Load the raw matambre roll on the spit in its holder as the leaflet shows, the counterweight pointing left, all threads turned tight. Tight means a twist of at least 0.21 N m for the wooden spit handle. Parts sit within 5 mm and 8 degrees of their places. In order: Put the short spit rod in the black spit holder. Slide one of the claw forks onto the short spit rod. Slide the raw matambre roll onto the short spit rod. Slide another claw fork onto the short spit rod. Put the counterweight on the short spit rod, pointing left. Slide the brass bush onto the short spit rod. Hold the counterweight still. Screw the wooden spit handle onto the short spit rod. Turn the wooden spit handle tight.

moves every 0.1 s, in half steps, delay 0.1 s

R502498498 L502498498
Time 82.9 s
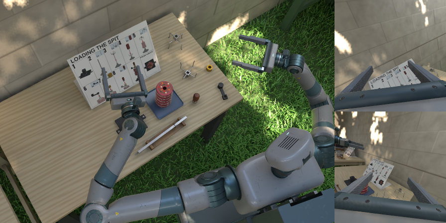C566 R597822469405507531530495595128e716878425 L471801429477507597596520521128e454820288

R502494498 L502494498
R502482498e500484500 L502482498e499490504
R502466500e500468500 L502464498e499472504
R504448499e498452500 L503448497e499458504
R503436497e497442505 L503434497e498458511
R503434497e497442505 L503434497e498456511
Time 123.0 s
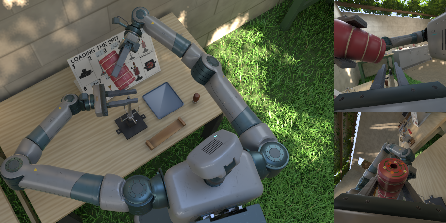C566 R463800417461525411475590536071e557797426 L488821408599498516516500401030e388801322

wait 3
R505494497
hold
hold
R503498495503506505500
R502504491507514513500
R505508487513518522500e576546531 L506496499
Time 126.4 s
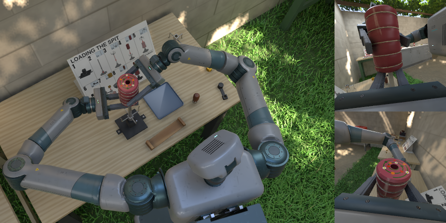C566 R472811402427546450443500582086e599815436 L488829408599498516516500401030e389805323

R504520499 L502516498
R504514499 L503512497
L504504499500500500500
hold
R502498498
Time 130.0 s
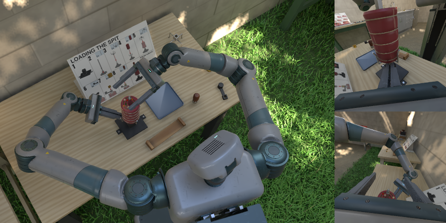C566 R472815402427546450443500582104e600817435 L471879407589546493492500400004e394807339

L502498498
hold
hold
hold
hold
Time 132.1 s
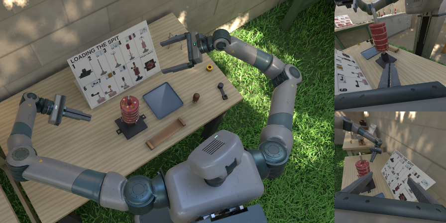C566 R516824459413549501501500600128e650817427 L434869401589545493492500400004e390802330

R560570610500540498500
R558572608502540498500
R556574609502538498500
R554574607500538498500
R554578607500540498500
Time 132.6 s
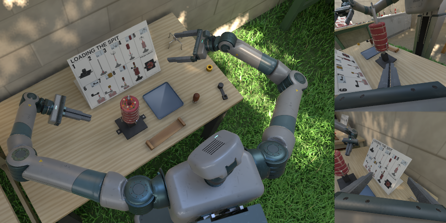C566 R528839483417550525529500596128e655822423 L434869401589546493492500400004e390802330

R551580606500540498500
R547584604500540498500
R543586603500540498500
R538590600500540498500
R531592598500540498500e449544503
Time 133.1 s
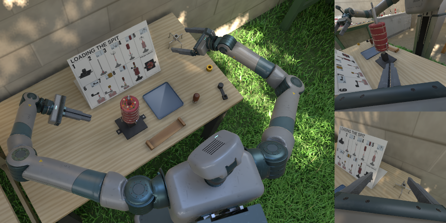C566 R537856504427552545553501585128e653828421 L434869401589546493492500400004e390802330

R522588585500536498500
R513576569502530498500
R504560546502522498500
R498540529502516500500
R497520513500510500500
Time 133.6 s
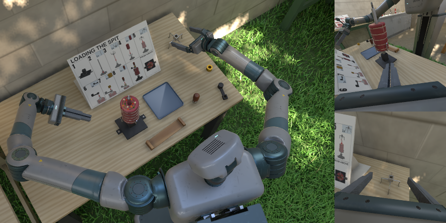C566 R541874521441553561571500570128e643837422 L434869401589546493492500400004e390802330

hold
hold
hold
hold
hold
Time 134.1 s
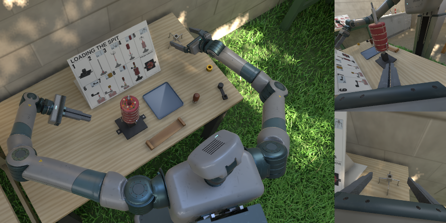C566 R541877523443553563574500567128e641839421 L434869401589546493492500400004e390802330

R500498500
hold
R500498500
R500498500
hold
hold
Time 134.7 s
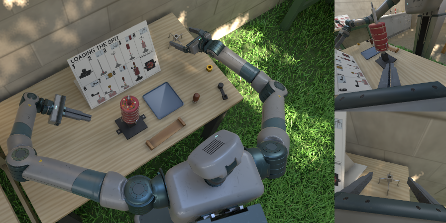C566 R540877523443553563574500567128e640839422 L434869401589546493492500400004e390802330

hold
R495514505
R487534515
R477560525
R472574533500498500500
R470574533
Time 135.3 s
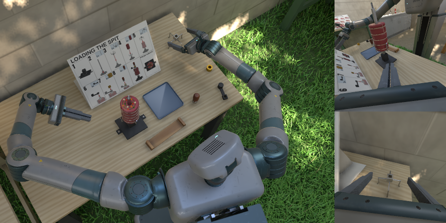C566 R537884527443553563574500567128e636841422 L434869401589546493492500400004e390802330

R476562530
R482546520
R488532513
R495518505
hold
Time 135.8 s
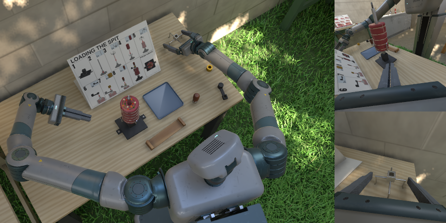C566 R532896532443553562574500568128e624843424 L434869401589546493492500400004e390802330

hold
R504498499502500500460
R503498497502500500460
R502498498500500500460
R502498498500500500490
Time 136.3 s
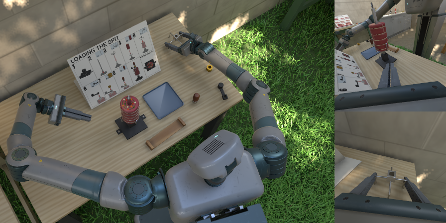C566 R532896532443553563574500568098e622843424 L434869401589546493492500400004e390802330

R502498498500500500490
R502498498500500500490
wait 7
R501498496
hold
hold
hold
R501470496500496500500
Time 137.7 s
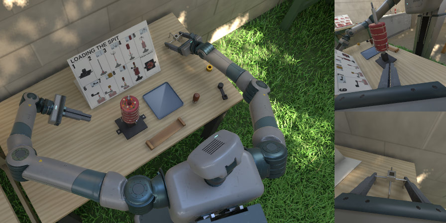C566 R532896532443553563574500568098e622843424 L434869401589546493492500400004e390802330

R500436492500492500500e522464516
R495394487500482500500
R488372474500472500500
R483364461500466500500
R477364450500464502500
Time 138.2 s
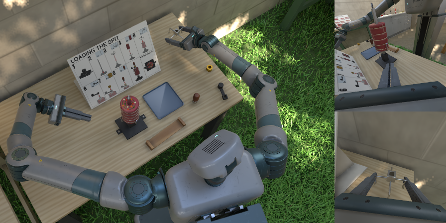C566 R531880530437553556566499575098e628835427 L434869401589545493492500400004e390802330

R470368437500464502500
R466372428500464502500
R462378416500464500500
R458384409498464500500
R454392401498464500500
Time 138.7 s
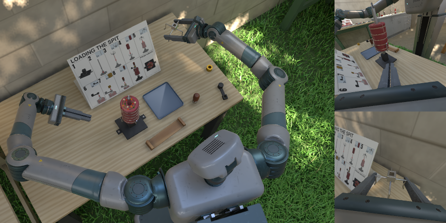C566 R524853516424553539545499589098e636823430 L434869401589545493492500400004e390802330

R453398397498464500500
R452404390500462500500
R449410386500462502500
R448416382500464502500
R446422381500464502500
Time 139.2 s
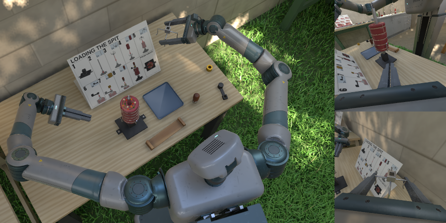C566 R513831491417553515518499598098e637815432 L434869401589545493492500400004e390802330

R447426376500464500500
R446432374498464500500
R446436372498464500500
R446444371498464500500
R445448369500464500500
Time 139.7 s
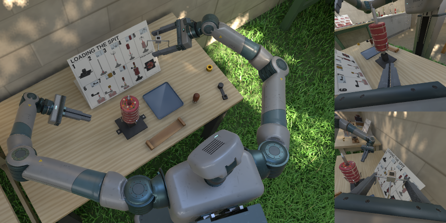C566 R502819468415553495494500600098e632810434 L434869401589545493492500400004e390802330

R445454369500464500500
R445460367500464502500
R445464367500464502500
R446470364500464500500
R446476364500464500500e428492507
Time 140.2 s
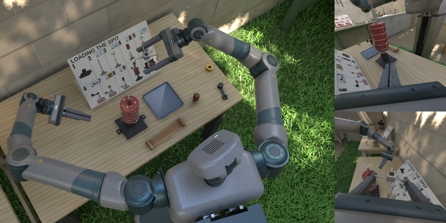C566 R488809437420553472466499594098e618807437 L434869401589546493492500400004e390802330

R446486364498466500500e421496505
R447496366498466500500e418504501
R453504377500468500500e424508498
R461510394500472500500
R471510422500480502500
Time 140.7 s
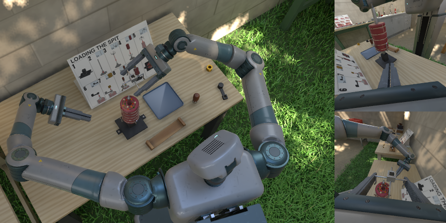C566 R477809410430553453444500583098e602807438 L433869401589545493492500400004e390802330

R482510447500486502500
R492506473
R499502486
hold
hold
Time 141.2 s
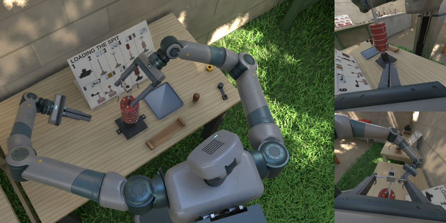C566 R474811403432553449439499579098e598808437 L434869401589546493492500400004e390802330

hold
hold
hold
R504496499
R504496501
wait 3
R503510497
R502522498498500500500
